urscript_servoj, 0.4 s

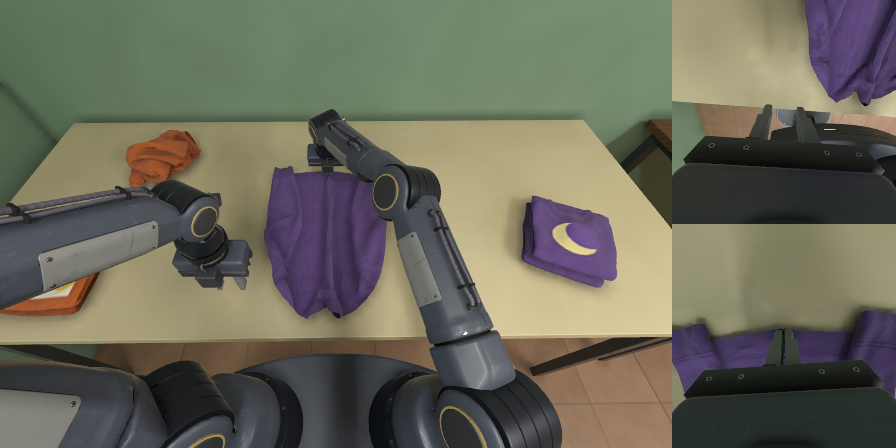R joints -18 83 8 27 -37 62 30, 721 22 19, 30 0 -95, 0 -100 0, 2. L joints -42 -1 -29 132 -25 57 28, 288 203 147, 0 0 -100, 0 -100 0, 34. Torso joints 477. Base. Head 0 54. Camera 46 1 680, 58 0 -81, 0 -100 0
servoj([-0.3127, 1.4570, 0.1370, 0.4798, -0.6384, 1.0831, 0.5315]) # right
rq_move(250) # right
servoj([-0.7282, -0.0184, -0.5083, 2.2960, -0.4279, 0.9882, 0.4815]) # left
rq_move(177) # left
set_torso([0.477])
set_base([0.000, 0.000, 0.0000])
set_head([-0.0016, 0.9484])

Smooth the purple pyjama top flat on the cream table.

servoj([-0.3125, 1.4584, 0.1372, 0.4762, -0.6380, 1.0861, 0.5295]) # right
rq_move(203) # right
servoj([-0.7305, -0.0172, -0.5055, 2.2954, -0.4264, 0.9892, 0.4857]) # left
set_base([0.000, 0.000, -0.0002])
